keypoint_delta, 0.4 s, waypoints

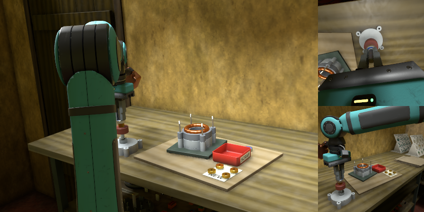R -165 380 1290, 0 100 0, -85 0 53, 13. Camera 509, -2 26 96, 100 7 0

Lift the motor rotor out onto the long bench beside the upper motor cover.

R500524499489500507512500494
